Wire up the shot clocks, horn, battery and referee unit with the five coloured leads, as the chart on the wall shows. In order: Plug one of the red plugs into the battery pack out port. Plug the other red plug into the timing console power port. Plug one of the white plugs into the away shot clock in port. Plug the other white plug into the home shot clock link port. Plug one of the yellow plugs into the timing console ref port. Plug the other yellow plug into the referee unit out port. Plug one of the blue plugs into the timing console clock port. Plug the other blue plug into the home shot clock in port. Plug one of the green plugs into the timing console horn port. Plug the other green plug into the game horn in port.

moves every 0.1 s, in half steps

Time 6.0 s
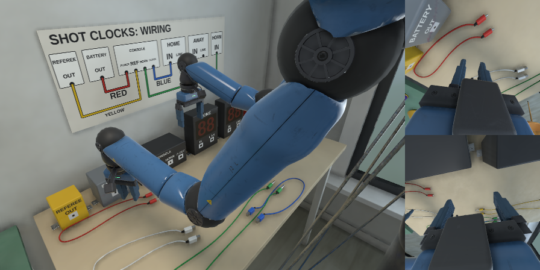C529 R484597464500600500571500571094e550564426 L437630393503599512597500475031e500585340

L523520537508560498500
L524524536508560498500
L523526537507562496500
L522528535505558496500
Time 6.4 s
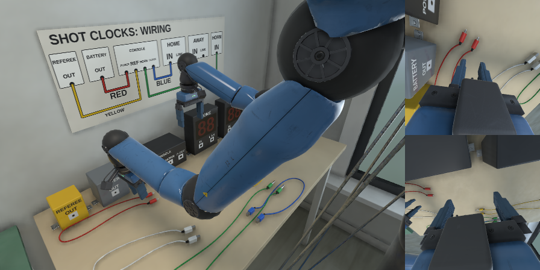C529 R484597464500600500571500571094e550564426 L442636401512598513574500433031e498583344

L521526531505552496500
L516518522505540496500
L509510514503524497500
L504504505500510500500
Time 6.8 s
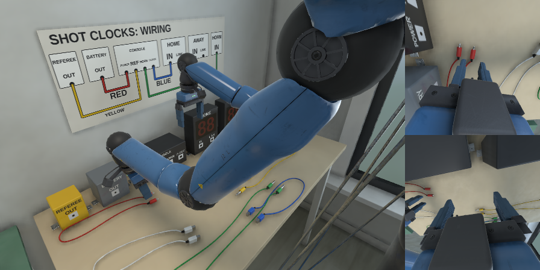C529 R484597464500600500571500571094e550564426 L444640406518598511555500416031e496580348

hold
L501500497500500500500
hold
L500502500
